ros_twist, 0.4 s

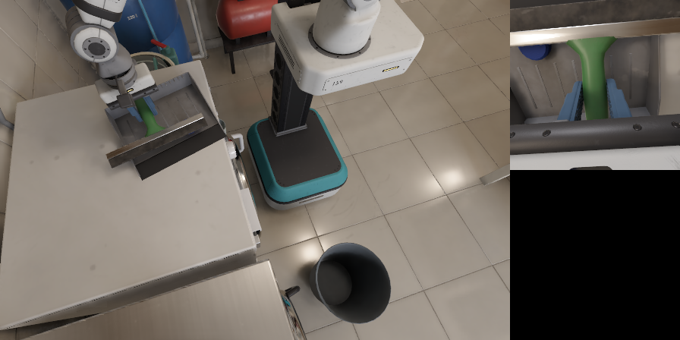R 115 -541 914, -2 0 -100, 21 -98 0, 29. Camera 577 -385 1436, -40 10 -91, 29 96 -2

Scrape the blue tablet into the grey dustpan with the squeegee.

twist: {linear: {x: 0.133, y: 0.013, z: 0.053}, angular: {x: -0.01, y: -0.06, z: -0.40}}
gripper: {position: 0.000}
